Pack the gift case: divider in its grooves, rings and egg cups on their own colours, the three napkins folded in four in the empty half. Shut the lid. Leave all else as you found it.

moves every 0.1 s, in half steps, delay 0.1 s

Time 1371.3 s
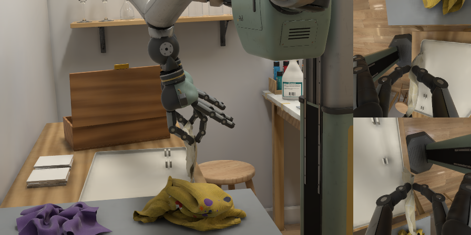C512 R508587644528596501596472505000t500490646i523603629m500507645r477603629e466489707 L508586590528596501404528496001t500508644i523401633m500490646r477398630e513485528

R543506500501500481500 L543504500499500482500e495500507
R542508498499500482500e497520499 L543506500499500482500e491486514
R538510500500500484500 L537508501500500484500e492498511
R534514500501500486500 L534512500501500486500e494512506
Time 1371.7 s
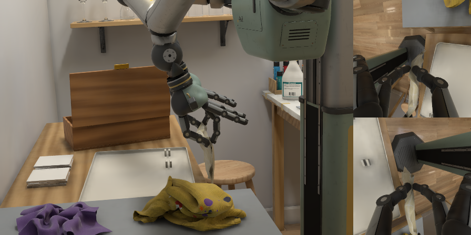C512 R517589643541591502591459505000t500490646i523603629m500507645r477603629e465494707 L517587590540592501409540496001t500508644i523401633m500490646r477398630e513485529

R530522500501500488500 L530522500502500487500
R521526500500500491500 L521526500500500491500
R515532503 L516532500499500494500
R510532502500500496500 L510532502
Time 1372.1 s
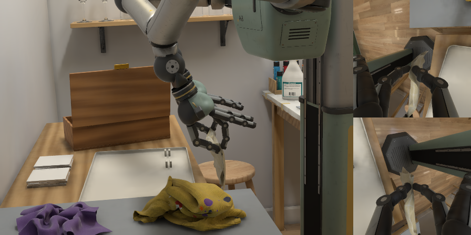C512 R522594643548588502588452504000t500490646i523603629m500507645r477603629e465499706 L522592590548588502412548496001t500508644i523401633m500490646r477398630e511488530

R505532502 L505532502501500497500e494530501
R498530501 L498528501e496532505
R488524499 L487522500e492520506
R477516499 L478516498
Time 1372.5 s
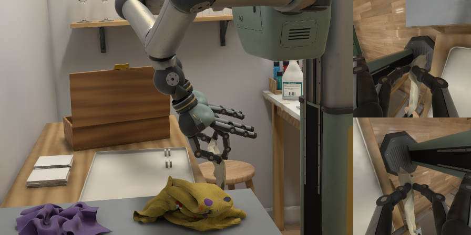C512 R523601643550587502587450504000t500490646i523603629m500507645r477603629e466505705 L522599590550587502413550496001t500508644i523401633m500490646r477398630e510495531

R469512501 L470512498499500503500
R464508501499500503500 L464508501
R462506500 L462508500499500503500
R461506498500500504500 L462508500499500503500
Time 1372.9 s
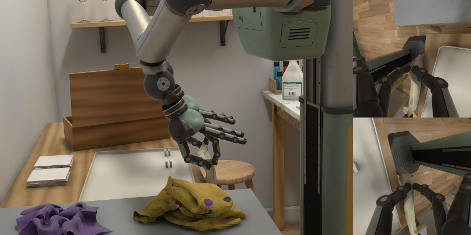C512 R515603643549587502587451505000t500490646i523603629m500507645r477603629e466505705 L515602589549587502413549496001t500508644i523401633m500490646r477398630e508496534

R461506498 L462508498500500504500
R461508498500500504500 L461508498
R459510499 L461510498500500504500
R461510498500500504500 L460510501
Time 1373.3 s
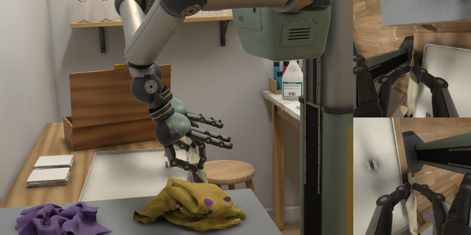C512 R506605642547588502588453505000t500490646i523603629m500507645r477603629e465504705 L506604589547588502412547496001t500508644i523401633m500490646r477398630e506496537

R461512498500500504500e499494489 L459512499498500505500
R461514498498500505500e499490489 L461514498498500505500
R461512498498500505500e500494491 L461514498501500506500
R459512499500500504500e499502489 L461512498501500506500
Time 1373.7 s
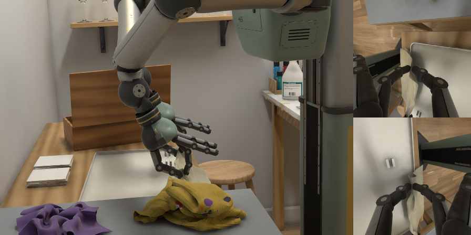C512 R497608642544590502590456505000t500490646i523603629m500507645r477603629e465503703 L497607589544590502410544496001t500508644i523401633m500490646r477398630e503498541

R461514498500500504500e501502488 L461514498498500505500
R461514498500500504500e501504488 L461514498498500505500
R462512500499500507500 L461512498
R466516500 L465516498500500504500
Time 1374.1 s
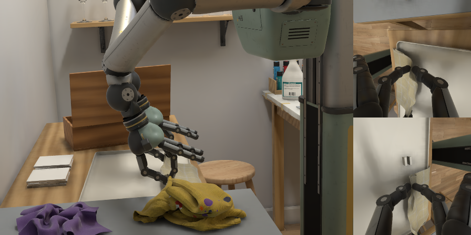C512 R488612641541591502591459505000t500490646i523603629m500507645r477603629e465503701 L487610588541591502409541496001t500508644i523401633m500490646r477398630e501498545

R465512498500500504500 L466514500
R467514497 L468514499500500504500
R468512499499500503500 L468512499
R472510499499500503500 L470510500499500503500
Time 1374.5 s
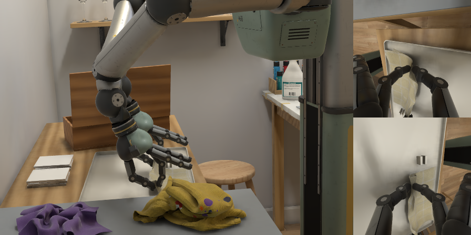C512 R480615641539592502592461505000t500490646i523603629m500507645r477603629e465504699 L480614588539592502408539496001t500508644i523401633m500490646r477398630e499501549

R475508500 L475508500499500503500
R478508501499500503500 L478508501
R479506500 L479506500
R479504500 L481504499
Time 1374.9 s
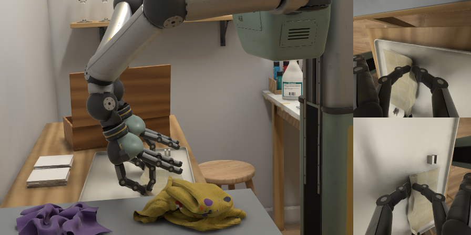C512 R474617641538593501593462505000t500490646i523603629m500507645r477603629e465505697 L474616588538593502407538496001t500508644i523401633m500490646r477398630e497503554

R481504499 L481504499
R484504500 L484504500
R491502500 L491500500
hold
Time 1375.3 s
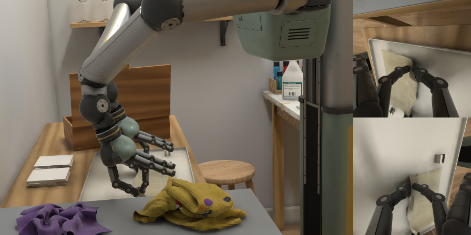C512 R470619641538593501593462505000t500490646i523603629m500507645r477603629e466505695 L469617587538593502407538496001t500508644i523401633m500490646r477398630e496504558

hold
hold
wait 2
Rt500496499m500505502 Lt500507501i500496496m500497501r500499499
Rt500492499m500510502 Lt500512501m500492501
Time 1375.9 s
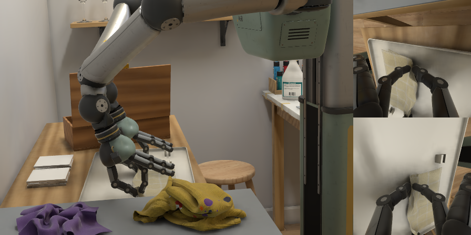C512 R470619641537593501593463505000t500490646i523603629m500507645r477603629e466505695 L469617587537593502407537496001t500509644i523401633m500490646r477398630e496504558

R500496500t500487498m500515501 Lt500517500m500487500
Rt500487499m500513500 L502498499t500514500i500497498m500488500
R500494500t500491500 L500496500t500508500
R501492502 L500492500t500503500i500496496m500497500
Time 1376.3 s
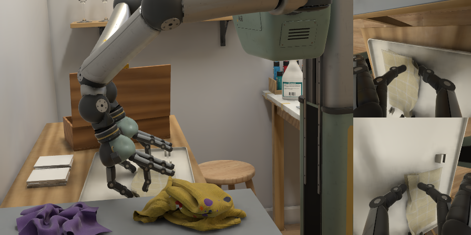C512 R469618641537593501593463505025t500478644i523603629m500521647r477603629e466505695 L469617587537593502407537496027t500523645i523400632m500479647r477398630e496504558

R501490502501500502500m500501500 L501488502499500503500i500498498
R500486500500500504500 L501484502500500504500
R502482499500500504500 L500482500501500506500
R502478499499500507500 L502478499499500507500
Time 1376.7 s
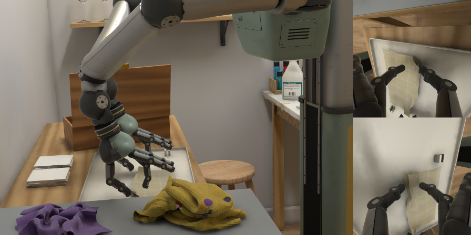C512 R469616641536593501593464505030t500475645i523603629m500523646r477603629e465504696 L469614587535594502407535496030t500525645i523397629m500477647r477398630e496503557

R502474499500500509500 L503474501499500507500
R503472501498500510500 L503472501500500509500e506474481
R504470503498500510500e498474513 L503470501499500512500
R504468503499500512500 L504468500499500512500
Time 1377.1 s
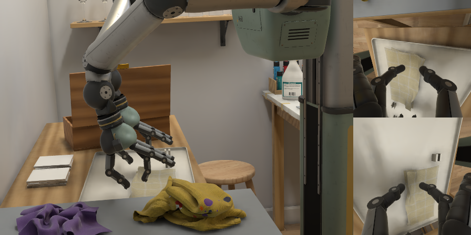C512 R469611641529596501595471505030t500475645i523603629m500523646r477603629e465500699 L469609587529596501404529496030t500525645i523397629m500477647r477398630e498498552

R504468500499500512500 L504468500499500512500
R504470500499500512500 L504470500499500512500
R504480500 L504480500
hold
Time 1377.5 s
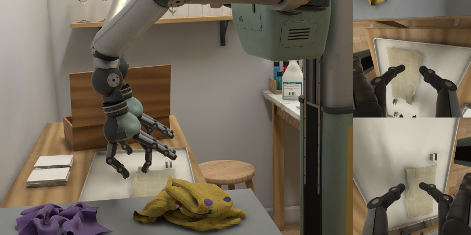C512 R469604640521598500598479505030t500475645i523603629m500523646r477603629e465494702 L469603587521598501402521496030t500525645i523397629m500477647r477398630e501492546

hold
hold
hold
Rt500493503i500496503m500507502r500496503
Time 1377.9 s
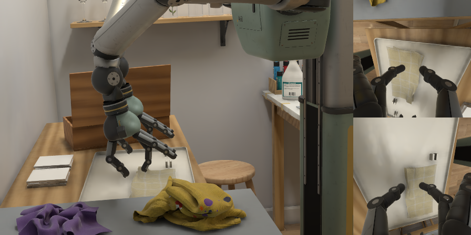C512 R469604641521598501598479505030t500475645i523603629m500523646r477603629e465493702 L469603587521598501402521496030t500525645i523397629m500477647r477398630e501491545

Rt500476506i500487510m500520504r500487510
Rt500463504i500478515m500538503r500478515
Rt500458498i500476514m500540499r500476514
Rt500469496
